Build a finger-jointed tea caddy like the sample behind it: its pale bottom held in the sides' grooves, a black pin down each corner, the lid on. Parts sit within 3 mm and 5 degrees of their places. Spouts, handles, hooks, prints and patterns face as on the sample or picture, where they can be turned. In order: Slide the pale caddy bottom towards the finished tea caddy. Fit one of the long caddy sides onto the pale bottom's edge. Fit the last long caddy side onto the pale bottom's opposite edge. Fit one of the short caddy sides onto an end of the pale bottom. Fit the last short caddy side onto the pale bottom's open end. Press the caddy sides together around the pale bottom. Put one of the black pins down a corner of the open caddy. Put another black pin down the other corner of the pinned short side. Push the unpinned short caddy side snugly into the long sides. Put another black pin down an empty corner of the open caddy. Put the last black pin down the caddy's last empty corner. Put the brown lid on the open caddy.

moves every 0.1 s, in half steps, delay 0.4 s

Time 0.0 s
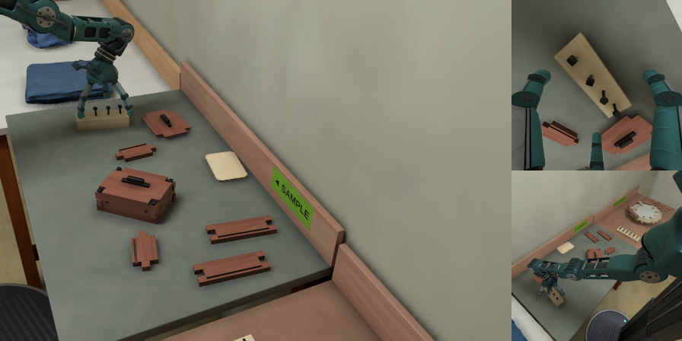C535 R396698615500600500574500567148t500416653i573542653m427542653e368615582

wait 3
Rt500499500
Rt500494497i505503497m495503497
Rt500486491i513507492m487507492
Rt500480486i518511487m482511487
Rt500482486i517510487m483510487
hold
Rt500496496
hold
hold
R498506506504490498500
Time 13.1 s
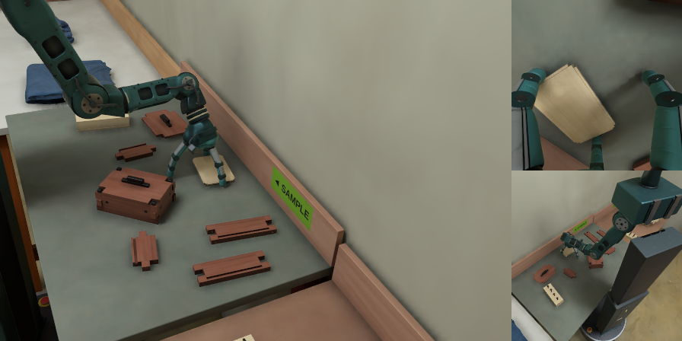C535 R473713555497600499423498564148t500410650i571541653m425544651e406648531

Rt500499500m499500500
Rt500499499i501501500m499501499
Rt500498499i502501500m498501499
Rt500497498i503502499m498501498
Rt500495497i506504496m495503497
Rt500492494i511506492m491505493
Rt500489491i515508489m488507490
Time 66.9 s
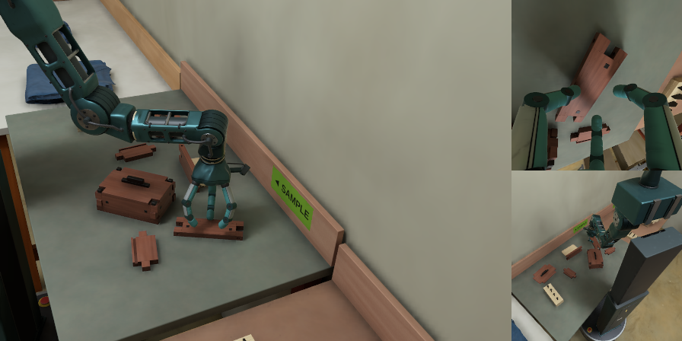C535 R486705494499590457497457410058t500463652i533519653m467519653e420644510

R500502512476500501500t500494501
R500504512477498502500
R500504512477498502500t500493501
R500504512476500501500t500492501
R501504513476500501500t500491501
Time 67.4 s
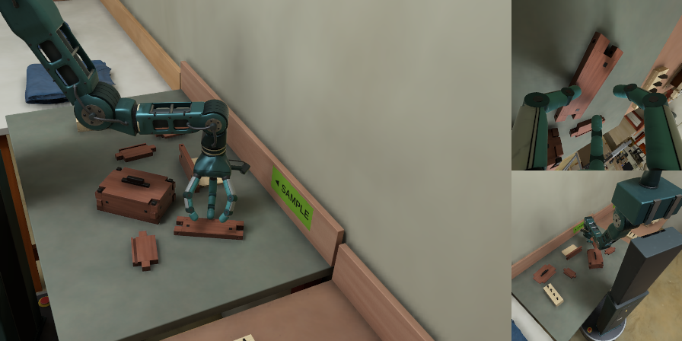C535 R486704496499579439497439421058t500464652i533519653m467519653e420644516

R501506513476500501500
R500506514477500502500t500490502
R500508512477500502500t500489502
R501508510480500501500t500488502
R500508507484500502500t500487502
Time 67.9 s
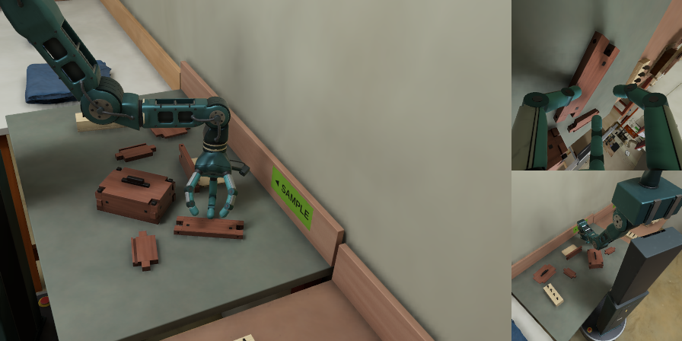C535 R486703499498564423498423436057t500465651i533519653m467519653e422643521

R499510504490500501500t500486503
R499514502494500501500t500485503
R499518502t500482503i502501500m498501500
R498518499t500478503i504502500m497502500
Rt500475503
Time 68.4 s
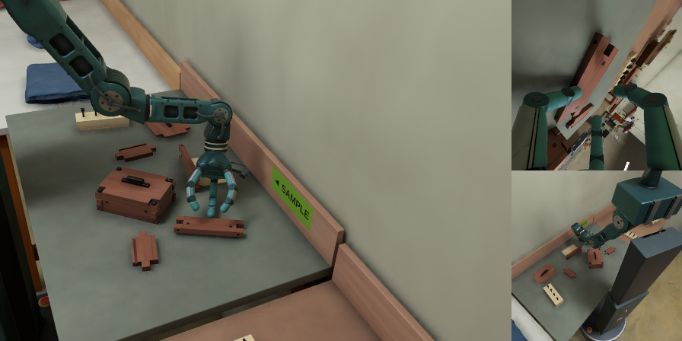C535 R486703501498551414498414449057t500466651i533519653m467519653e426640526

Rt500473503
Rt500471503
Rt500469502
Rt500468502
Rt500467502
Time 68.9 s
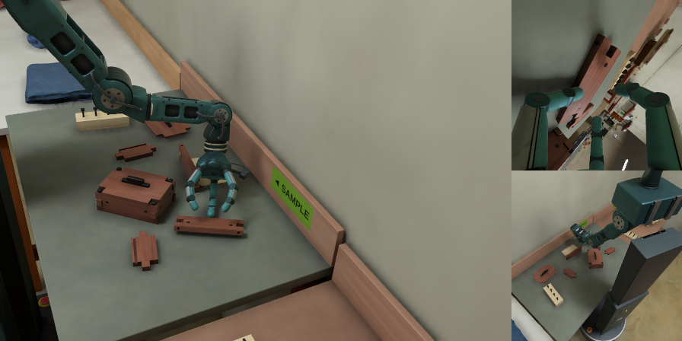C535 R486704502498550413498413450060t500468650i536521653m464521653e426640526

Rt500466502
Rt500465502
Rt500465502
R499518497t500464502
R499518497t500464502
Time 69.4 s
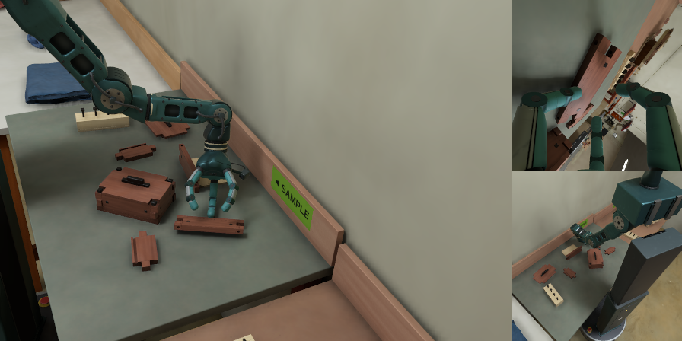C535 R486703501498550413498413450062t500465650i536521653m464521653e426640526

R499518497t500464502
R499516497t500479501
R500514500t500482501
R499514504t500483501
R500512507t500484502
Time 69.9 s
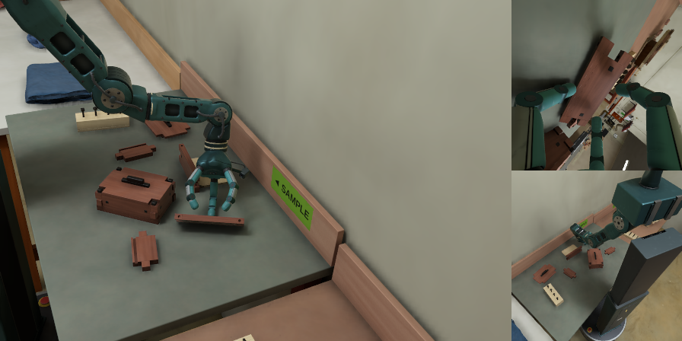C535 R486704502498551414498414449070t500453652i536521653m464521653e427640527

R499512509t500484502
R499510509t500484501
R499510509t500484501
Rt500485501
hold
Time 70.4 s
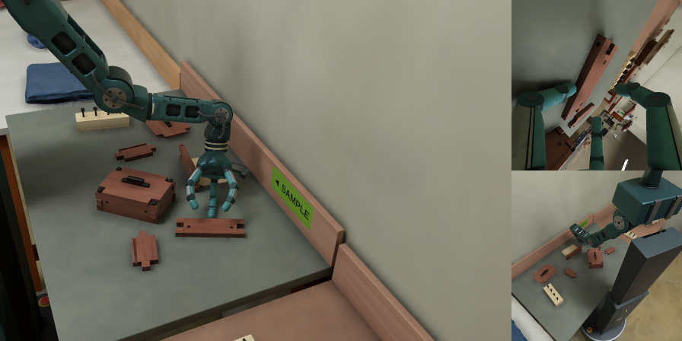C535 R486704503498550413498413450068t500456653i536521653m464521653e427639527

Rt500486500
hold
R499508504t500487500
R499504504
R499498504
R499488502506500502500t500488501
R498480499511500502500t500487500i504502500m496502500
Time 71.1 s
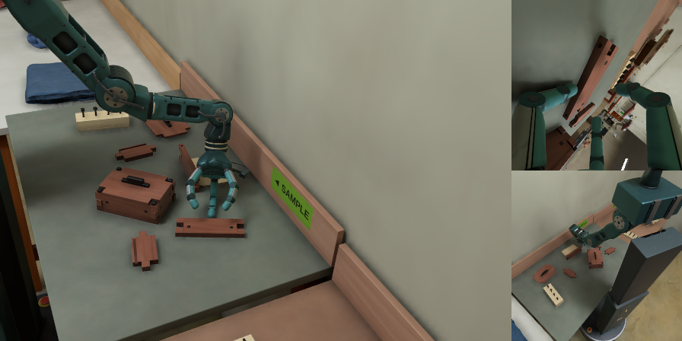C535 R486704504498550413498413450067t500457652i536521653m464521653e427639528

R499480490529498502500
R501484479548498503500t500499500
R499494468567498503500t500508500
R501502462577498502500t500510500
R503506459584496502500t500508500
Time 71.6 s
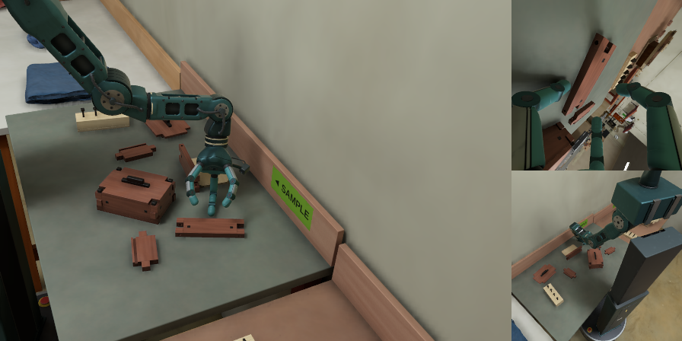C535 R486701504498558419499419442080t500443653i539522653m462522653e424642525

R505510460585496501500
R502510463583496501500
R502508468577496500500
R502504475558498499500
R501504484537500498500
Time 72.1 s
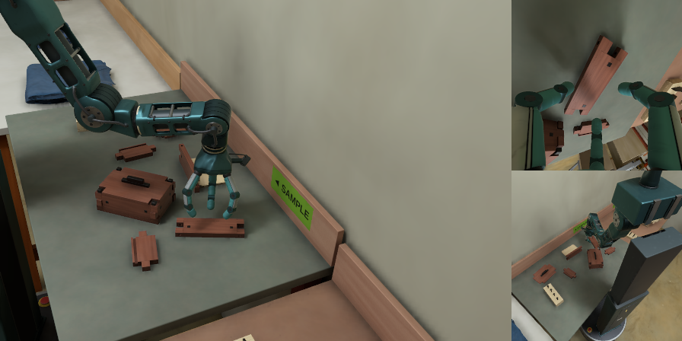C535 R486702496498597474503474403076t500453653i540523652m460523653e423642507

R500502493517500499500
hold
hold
hold
hold
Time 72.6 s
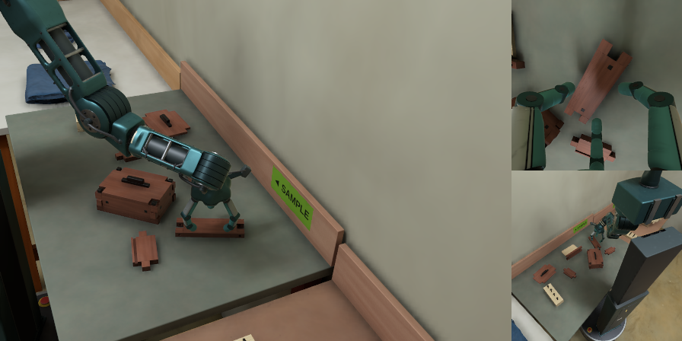C535 R487704492500598519504519402075t500453653i540523652m460523653e430635491

R500502500
hold
hold
R500506500
R501514498
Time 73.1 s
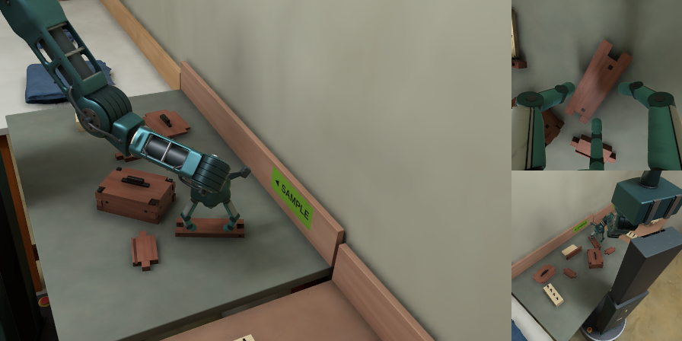C535 R487704492499598519504519402075t500453653i540523652m460523653e430635491

R502522497
R502524497500498500500
R499524497
R498520499
R500514500
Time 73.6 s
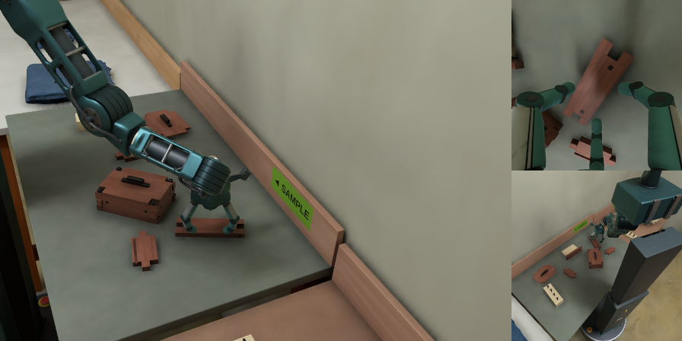C535 R487707492499598519504519402075t500453653i540523652m460523653e431633491

R500510500
hold
R500502500
Rm499501500
hold
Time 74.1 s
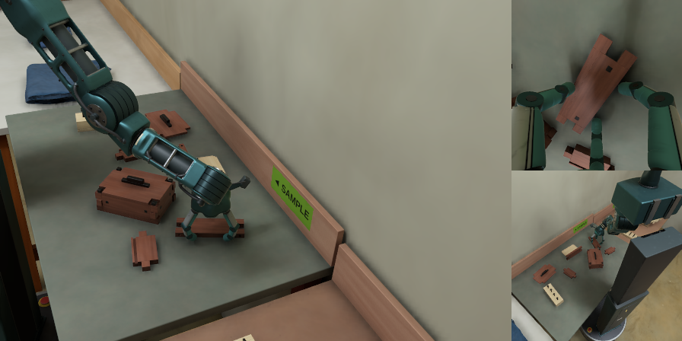C535 R487711491499598519505519402075t500453653i540523652m460523653e434630489

Rt500503500i498499500m502499500
Rt500506500i496498500m504497500
hold
Rt500505500i496498500m504497500
Rt500502500i499499500m501499500
Rt500506499i494497499m506497499
Rt500506499i493496499m507496499
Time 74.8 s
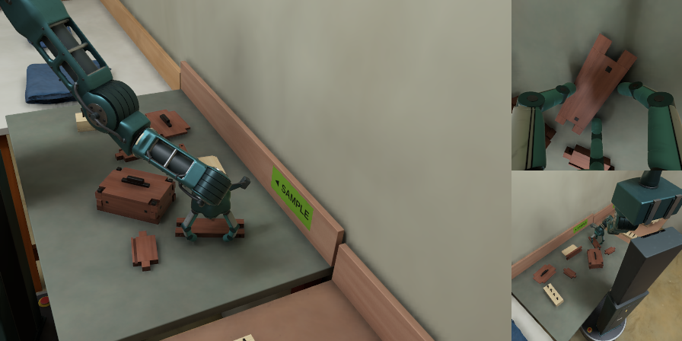C535 R487711491499598519505519402070t500457653i538522652m462522653e434630489

hold
Ri495497499m505497499
hold
hold
R501500503498500499500
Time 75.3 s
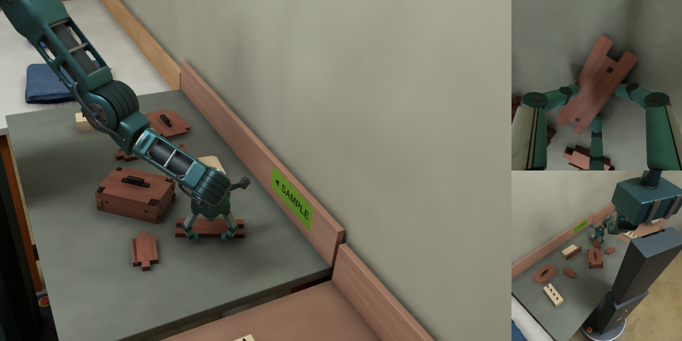C535 R487711491499598519505519402062t500460653i534519652m466519652e434630489

R501498503494500498500
R498496506488500500500
R499494509483500501500
R499492509479500499500
R499492509477500499500
R499492509475500498500
R501492510475500498500
